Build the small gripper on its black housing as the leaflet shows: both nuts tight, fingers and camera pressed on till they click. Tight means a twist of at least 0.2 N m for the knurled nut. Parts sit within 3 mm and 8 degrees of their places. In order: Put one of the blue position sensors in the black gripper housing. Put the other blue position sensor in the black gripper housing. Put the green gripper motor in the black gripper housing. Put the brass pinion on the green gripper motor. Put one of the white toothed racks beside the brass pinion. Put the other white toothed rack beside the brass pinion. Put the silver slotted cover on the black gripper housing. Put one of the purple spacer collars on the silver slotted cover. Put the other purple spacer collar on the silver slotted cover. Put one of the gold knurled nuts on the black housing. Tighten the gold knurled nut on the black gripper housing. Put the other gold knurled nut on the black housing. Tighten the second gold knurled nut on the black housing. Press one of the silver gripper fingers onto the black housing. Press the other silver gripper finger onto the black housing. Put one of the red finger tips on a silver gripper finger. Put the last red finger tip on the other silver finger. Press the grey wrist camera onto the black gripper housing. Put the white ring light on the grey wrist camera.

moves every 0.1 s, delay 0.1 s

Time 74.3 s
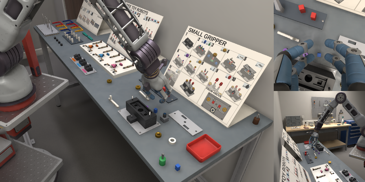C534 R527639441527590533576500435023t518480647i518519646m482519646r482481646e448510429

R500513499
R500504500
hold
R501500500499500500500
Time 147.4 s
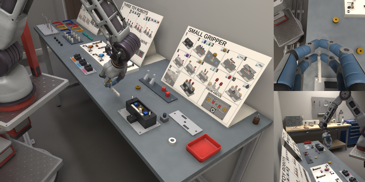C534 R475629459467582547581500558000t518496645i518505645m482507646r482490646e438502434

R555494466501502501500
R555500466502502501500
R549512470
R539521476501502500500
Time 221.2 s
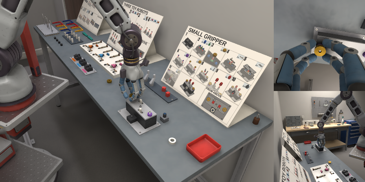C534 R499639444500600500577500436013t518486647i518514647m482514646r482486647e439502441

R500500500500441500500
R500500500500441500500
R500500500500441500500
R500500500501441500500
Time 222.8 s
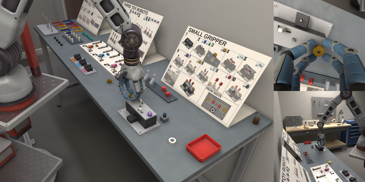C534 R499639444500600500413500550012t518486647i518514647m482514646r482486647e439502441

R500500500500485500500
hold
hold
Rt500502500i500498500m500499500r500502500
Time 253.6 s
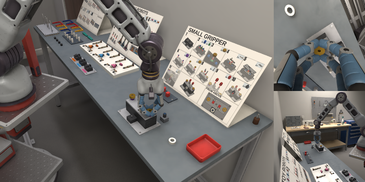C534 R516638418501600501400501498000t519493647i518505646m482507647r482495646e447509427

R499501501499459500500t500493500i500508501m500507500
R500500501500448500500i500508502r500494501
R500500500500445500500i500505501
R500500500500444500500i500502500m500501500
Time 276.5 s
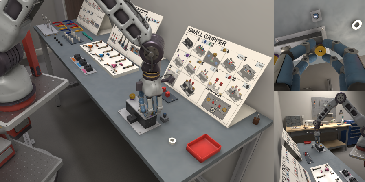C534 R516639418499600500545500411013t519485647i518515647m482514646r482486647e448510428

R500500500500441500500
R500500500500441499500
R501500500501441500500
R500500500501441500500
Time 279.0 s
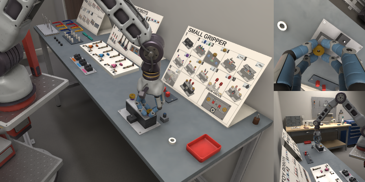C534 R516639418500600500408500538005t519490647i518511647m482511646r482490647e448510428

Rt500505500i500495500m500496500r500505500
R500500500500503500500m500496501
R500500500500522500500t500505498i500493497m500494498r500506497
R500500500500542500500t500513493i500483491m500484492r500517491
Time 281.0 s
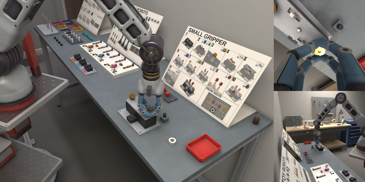C534 R516639418500600500596500472000t519496646i518505646m482506646r482497646e448510428

R499500501499556500500
R499500501500556501500
R499500501500556500500
R499500501500556500500
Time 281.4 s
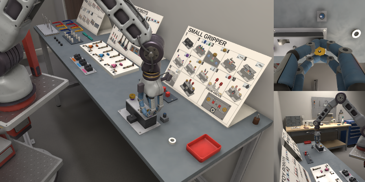C534 R516639418500600500548500412000t519496646i518505646m482506646r482497646e449510428

R500500500499555500500m500466476
R499500500500556501500
R499500501500556500500
R499500500500556500500
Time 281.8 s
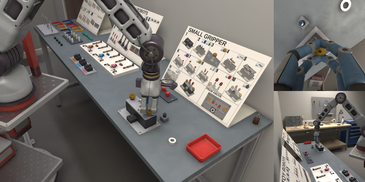C534 R516639418500600500472500404000t519497646i518504646m482505646r482499645e449510428

R499500500499556501500t499524484i500466475m500466476r500532477
R498500500500552501500t499523485i500467477m500466477r500531478
R499500501500534500500t499525484i500466475m500465475r500532476
R499500501500514500500m500464475
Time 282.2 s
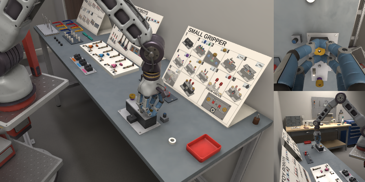C534 R516639418500600500413500451000t519496646i518503645m482507646r482498645e449510428

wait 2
Ri500466476m500464475r500532477
Rt499516490i500477485m500475484r500522486
Rt499497497i500500496m500497495r500499497
Rt499484500i500517501m500514500r500481502
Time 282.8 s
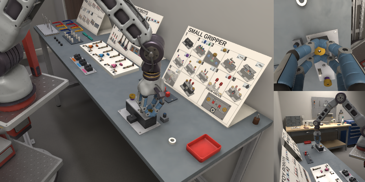C534 R516639418500600500408500462000t520495647i518504646m482507647r482498645e449510428

R499500501500500500500t499484501i500519502m500515501r500480502
Ri500520503r500482502
Rt500495500i500510501r500492501
Ri500503500m500503500r500497500
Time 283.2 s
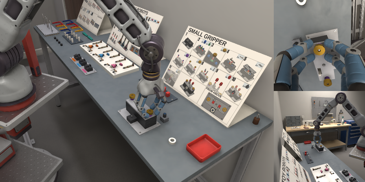C534 R516639418500600500407500462026t518479647i518520647m482520646r482480646e448510428

hold
R500498500i500499500
R500497500500497500500
R500497500499481499500
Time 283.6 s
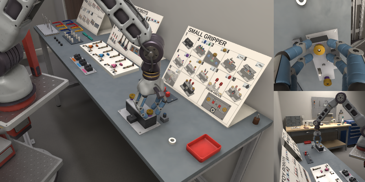C534 R516638418500600500408500462030t519477646i518523647m482523647r482477647e448510428

R501499499498463499500
R501500499497452498500
R502500500497450497500
R502499501498450496500
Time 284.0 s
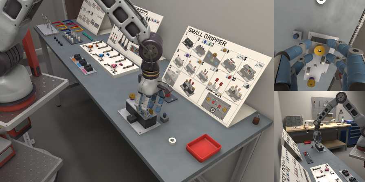C534 R516638418503600498439500421030t519477646i518523647m482523647r482477647e447509429

R503499501499451496500
R502500501500451496500
R501500502500450496500
R501500503501450496500
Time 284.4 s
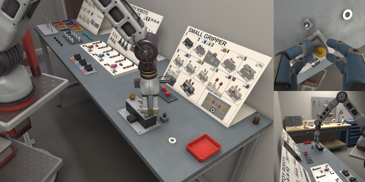C534 R518638418509600500503500400030t519477646i518523647m482523647r482477647e446508428

R501499504501450497500
R500499504502451497500
R499499504503451497500
R498499504504450497500
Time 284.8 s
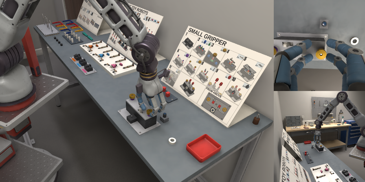C534 R518637420510599509567500425030t519477646i518523647m482523647r482477647e445507427

R497499504504450498500
R496499503504450499500
R496500503504453499500
R497502502503469500500
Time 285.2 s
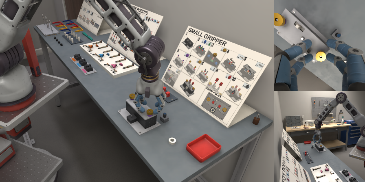C534 R516637422502598519599500486030t519477646i518523647m482523647r482477647e447509424

R499503501
R500503500500498500500
R500501500
hold
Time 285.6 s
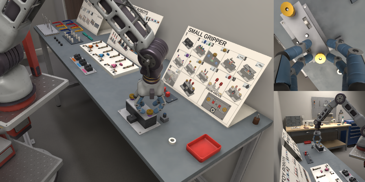C534 R516638422499598521600500505030t519477646i518523647m482523647r482477647e449511423

hold
R501501498
R502501497
hold
hold
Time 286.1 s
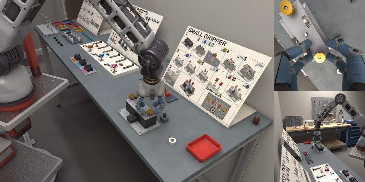C534 R516638422499598521600500504030t519477646i518523647m482523647r482477647e449511423

R500500499
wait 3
Rt500503500i500496500m500497500r500503500
Rt500505500i500495500m500495500r500505500
Ri500495500m500495500
Rt500505500i500495500m500495500r500505500
Rt500505500i500495500m500499500r500501500
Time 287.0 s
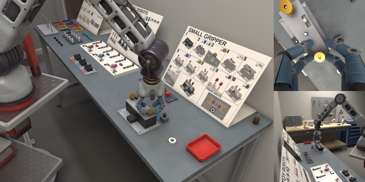C534 R516638421499598521600500504022t519481646i518519647m482520647r482480647e449511423

Rt500505500i500495500m500500499r500500499
Rt500505500i500495500
Rt500505500i500495500
Rt500505500i500494500
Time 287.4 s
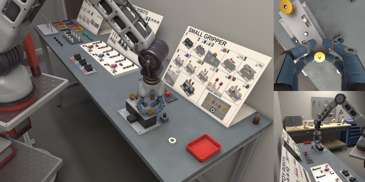C534 R516638421499598521600500504010t519487646i518513647m482520646r482480646e449511423

Rt500505500i500494500m500501500r500499500
Rt500505500i500494499
Rt500503499i500495498m500495499r500505499
Rt500514492i500479488m500477491r500523491
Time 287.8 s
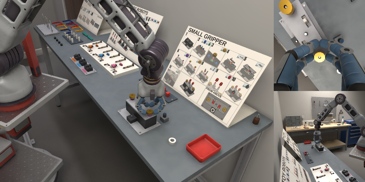C534 R516638421499598521600500504000t519493647i518507647m482521646r482479646e449511423

Rt500502500i500498500m500500501r500500501
Rt500507497i500488495m500490497r500510497
Rt500520488i500470481m500471485r500529485
Rt500532477i500456463m500455470r500545470
Rt500533475i500455460m500454467r500546467
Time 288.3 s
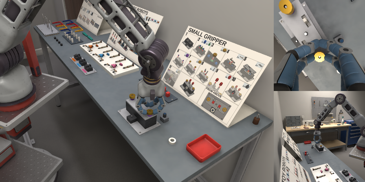C534 R516638421499598521600500504000t519496646i518505646m482517645r482483645e449511423

Rt500532476m500455469r500545469
R500499502
Ri500455461
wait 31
R501499503500508500500
R502499503500517500500
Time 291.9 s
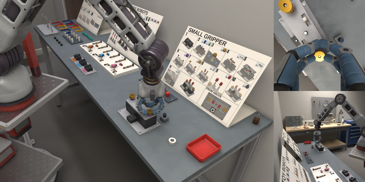C534 R516638421499598521600500504000t519497645i518505646m482516645r482484645e449511423

R503499503500521500500
R503499503500520500500
R502499503500513500500
hold
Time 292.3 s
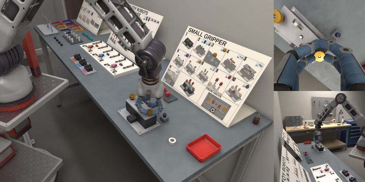C534 R517638421504598520597500477000t519497645i518505646m482516645r482484645e448510423

hold
R502499502501509500500
R503499502501517500500
R503499502500521500500
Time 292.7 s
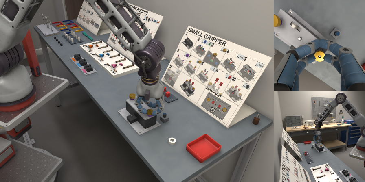C534 R517638421506598520595501468000t519497645i518505646m482516645r482484645e448510423

R503499502500520500500
R503499502500514499500
hold
hold
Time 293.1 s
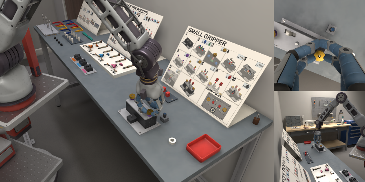C534 R518638420511598518586500448000t519497645i518505646m482516645r482484645e446509423

R503499502500509500500
R504499501500517500500
R504499501500521500500
R504499501500521500500
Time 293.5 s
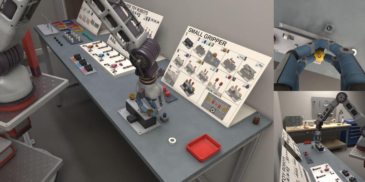C534 R518638420513598516577500437000t519497645i518505646m482516645r482484645e446508424

R503499501500514499500
R503499502
hold
hold
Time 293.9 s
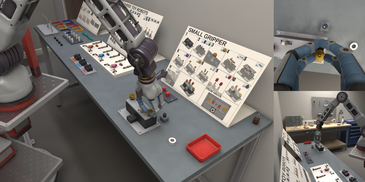C534 R518638419515598514567500426000t519497645i518505646m482516645r482484645e445508424

R504499502501507500500
R504499501501514500500
R504499500500517500500
R504499500500516499500
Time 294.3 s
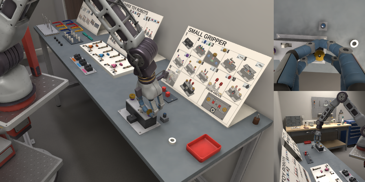C534 R518638419516598513558501419000t519497645i518505646m482516645r482484645e445508424

R504499501500511499500
hold
hold
hold
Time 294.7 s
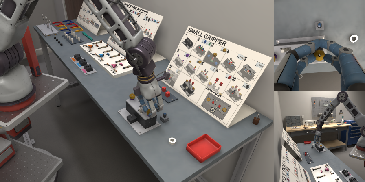C534 R519638419518598510549500413000t519497645i518505646m482516645r482484645e444507425

R504499501500508499500
R504499500500514499500
R504499500500517500500
R505499500500516500500
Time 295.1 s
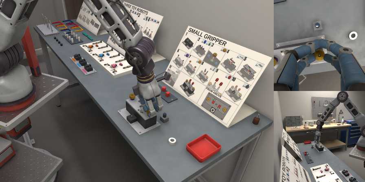C534 R519638418519598508539500408000t519497645i518505646m482516645r482484645e444507425

R505499500500511499500
Rm500462473r500537474
Rm500463474
R510497502
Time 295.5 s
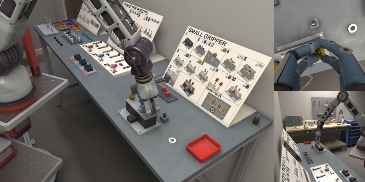C534 R517639418519598506527501404000t519497645i518505646m482510642r482491642e444506426

Rt500530477i500456462r500536475
Rt500520485i500467475m500473484r500526484
Rt500499497i500493494m500494498r500505498
Rt500483502i500515501m500511504r500488504
Rt500483502i500518502m500513504r500486504
Rm500513503r500487503
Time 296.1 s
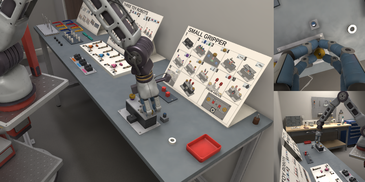C534 R518638418519598506527500404007t519487645i518510645m482517645r482483645e444506426

Ri500509501r500492502
Rm500501500r500498500
R500499500m500498500r500502500
R500494500
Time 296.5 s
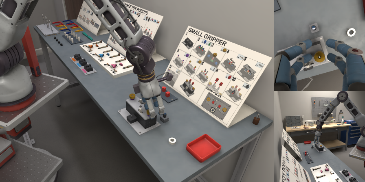C534 R520638419520598506527500404029t519477646i518523647m482525647r482475647e444507426

R500489500
R499485500
R500486500
R500491500
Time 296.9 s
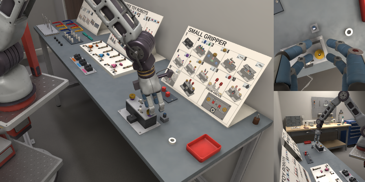C534 R520633418520598506527500404030t519477646i518523647m482523647r482477647e442505427

hold
hold
hold
R500506500
R500512500500501500500
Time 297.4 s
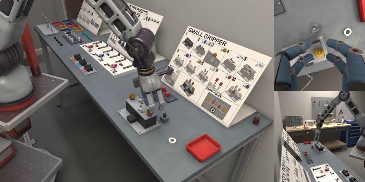C534 R520632418520598506527500404030t519477646i518523647m482523647r482477647e441504427

R500516499
R499514499
R500509500
R500503500
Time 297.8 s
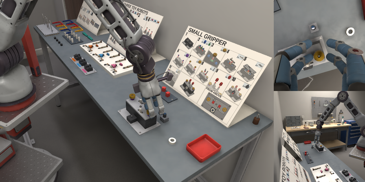C534 R520638418520598506526500404030t519477646i518523647m482523647r482477647e443506426

hold
hold
Rt500503501i500496500m500496500r500504500
Rt500504501i500495500m500494500r500505500
Rt500505500i500495500r500505500
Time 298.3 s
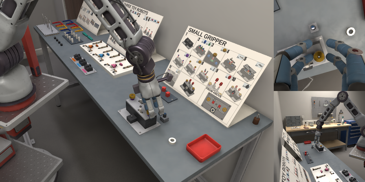C534 R520638418520598506526500404027t519479647i518521647m482521647r482479647e444507426

Rt500506500i500495500m500494500r500506500
Rt500506500i500495500m500494500r500500499
Rt500506500i500495500m500499500
Rt500506500i500495500m500500499r500500499
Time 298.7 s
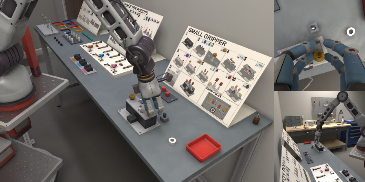C534 R520638418520598506526500404013t519486647i518515647m482517648r482480647e444506426

Rt500506500i500495500m500500499
Rt500506500i500494500r500501500
Rt500505500i500494500r500501500
Ri500494500r500501500
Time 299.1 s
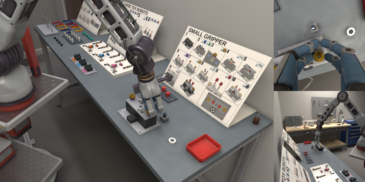C534 R520638418520598506526500404000t519494647i518509647m482518647r482479647e444507426

Rt500504497i500494497m500492497r500507498
Rt500515491i500479487m500476489r500523490
Rt500527482i500464473m500461476r500539478
Rt500533475i500456462m500452465r500547467
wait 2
R500499500499506500500t499531477
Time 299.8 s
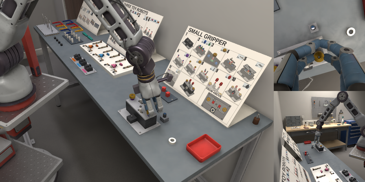C534 R520638418520598506527500404000t519497645i518506645m482515646r482482645e444507426

R500499499499511500500
R500499499500513500500
R500499499500513501500
R500499499500509501500
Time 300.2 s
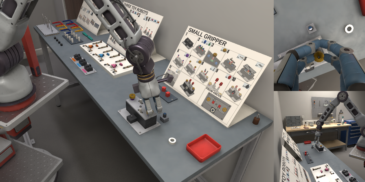C534 R520638418521598503516500401000t518497645i518506645m482515646r482482645e444506427

Rt500531477r500546468
R503499500500501499500m500455467
hold
hold
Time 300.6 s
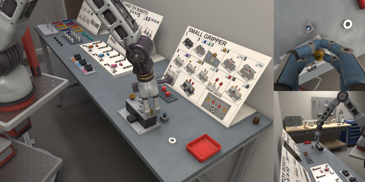C534 R519638417520598502507500400000t518497645i518506645m482514645r482483645e444506427

Ri500457464r500545469
Rt500520486i500468477m500465479r500536480
Rt500498497i500494494m500488494r500514494
Rt500482502i500514501m500507501r500496501
Rt500482502i500518502m500509501r500494501
Rm500509501r500494501
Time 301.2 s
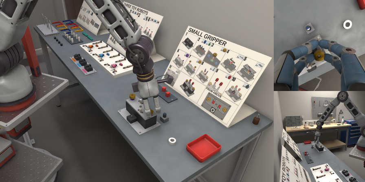C534 R519638418520598501507500400008t519487645i518510644m482518646r482481646e444506427

Rr500495501
Rm500501500r500498500
R500499500i500501500r500501500
R500494500r500501500
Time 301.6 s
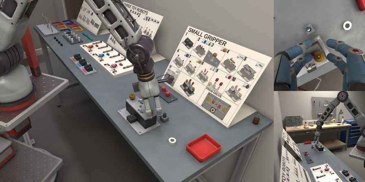C534 R520638418521598501507500400030t519477647i518523646m482524646r482476647e444506427

R500489500
R500485500
R500486500
R500491500
